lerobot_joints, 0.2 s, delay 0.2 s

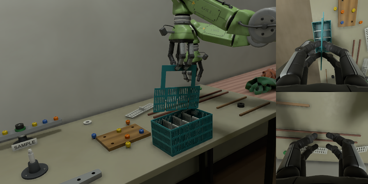R joints 12 8 56 41 133 130 61, 568 -301 156, 1 0 -100, 49 87 1, 22, tips 18 -19 147, 18 19 147, -18 19 147, -18 -19 147. L joints -21 9 75 34 93 165 -103, 550 65 301, 6 16 -98, 74 -67 -7, 0, tips 18 6 146, 18 -7 146, -18 -7 146, -18 6 146. Torso joints 815. Base. Camera 344 937 488, 38 -88 -29, -92 -37 -9
{"right_j1.pos": 12.0, "right_j2.pos": 7.7, "right_j3.pos": 55.7, "right_j4.pos": 40.5, "right_j5.pos": 133.4, "right_j6.pos": 129.8, "right_j7.pos": 60.8, "right_grip.pos": 17, "right_thumb_x.pos": 18.3, "right_thumb_y.pos": -19.0, "right_thumb_z.pos": 147.1, "right_index_x.pos": 18.4, "right_index_y.pos": 18.8, "right_index_z.pos": 146.7, "right_middle_x.pos": -18.4, "right_middle_y.pos": 18.9, "right_middle_z.pos": 146.6, "right_ring_x.pos": -18.4, "right_ring_y.pos": -19.0, "right_ring_z.pos": 146.8, "left_j1.pos": -21.0, "left_j2.pos": 9.3, "left_j3.pos": 75.0, "left_j4.pos": 34.4, "left_j5.pos": 93.0, "left_j6.pos": 165.3, "left_j7.pos": -102.6, "left_grip.pos": 0, "left_thumb_x.pos": 18.4, "left_thumb_y.pos": 5.6, "left_thumb_z.pos": 145.7, "left_index_x.pos": 18.4, "left_index_y.pos": -7.2, "left_index_z.pos": 146.1, "left_middle_x.pos": -18.4, "left_middle_y.pos": -7.3, "left_middle_z.pos": 145.5, "left_ring_x.pos": -18.4, "left_ring_y.pos": 5.6, "left_ring_z.pos": 145.6, "t1.pos": 815.1, "forward.pos": 0.0, "left.pos": 0.0, "turn_left.pos": 0.0}

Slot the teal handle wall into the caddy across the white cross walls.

{"right_j1.pos": 12.1, "right_j2.pos": 7.6, "right_j3.pos": 55.8, "right_j4.pos": 40.5, "right_j5.pos": 133.3, "right_j6.pos": 129.8, "right_j7.pos": 60.8, "right_grip.pos": 18, "right_thumb_x.pos": 18.3, "right_thumb_y.pos": -18.9, "right_thumb_z.pos": 147.1, "right_index_x.pos": 18.4, "right_index_y.pos": 19.1, "right_index_z.pos": 146.8, "right_middle_x.pos": -18.4, "right_middle_y.pos": 19.1, "right_middle_z.pos": 146.9, "right_ring_x.pos": -18.4, "right_ring_y.pos": -19.4, "right_ring_z.pos": 146.8, "left_j1.pos": -17.4, "left_j2.pos": 9.4, "left_j3.pos": 74.8, "left_j4.pos": 32.1, "left_j5.pos": 100.4, "left_j6.pos": 165.2, "left_j7.pos": -95.6, "left_grip.pos": 0, "left_thumb_x.pos": 18.4, "left_thumb_y.pos": -14.9, "left_thumb_z.pos": 133.9, "left_index_x.pos": 18.4, "left_index_y.pos": 24.0, "left_index_z.pos": 126.9, "left_middle_x.pos": -18.4, "left_middle_y.pos": 21.6, "left_middle_z.pos": 127.7, "left_ring_x.pos": -18.4, "left_ring_y.pos": -22.9, "left_ring_z.pos": 127.2, "t1.pos": 815.1, "forward.pos": 0.2, "left.pos": 0.0, "turn_left.pos": 0.0}
